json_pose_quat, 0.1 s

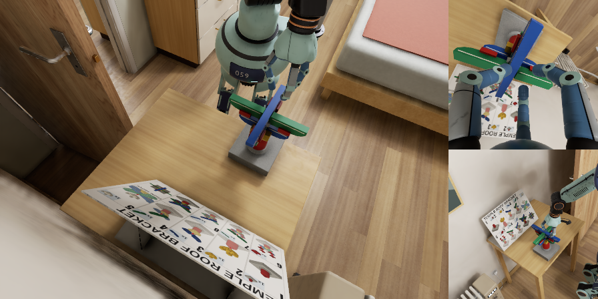R 354 121 257, 20 2 -98, 33 94 9, 35, tips 0 -28 147, 22 12 147, -21 12 147. Camera 822 60 709, -49 -8 -87, -24 97 5
{"arm": {"position": [0.354, 0.121, 0.257], "rotation": [0.095, 0.169, 0.981, 0.028], "gripper": 0.035, "thumb": [0.000, -0.028, 0.147], "index": [0.022, 0.012, 0.147], "middle": [-0.021, 0.012, 0.147]}}

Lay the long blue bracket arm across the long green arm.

{"arm": {"position": [0.342, 0.133, 0.306], "rotation": [0.108, 0.245, 0.961, 0.070], "gripper": 0.036}}
